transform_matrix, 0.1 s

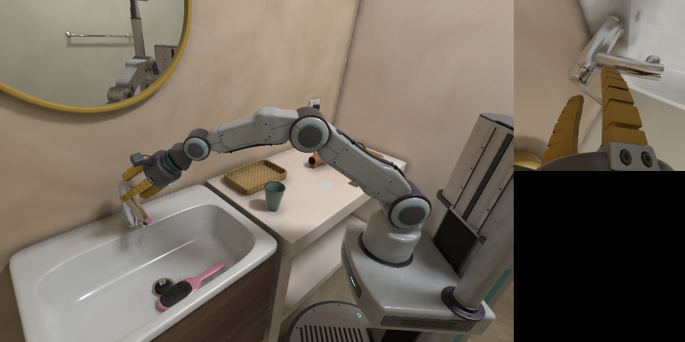R 794 -8 1011, 78 -1 -63, -52 56 -65, 56. Camera 465 612 1446, -1 -87 -49, -100 -3 7
matrix: -0.355 -0.518 0.778 0.794 -0.831 0.556 -0.010 -0.008 -0.427 -0.650 -0.628 1.011; gripper: 0.056

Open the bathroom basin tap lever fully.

matrix: -0.355 -0.518 0.778 0.795 -0.831 0.556 -0.010 -0.008 -0.427 -0.650 -0.628 1.012; gripper: 0.016
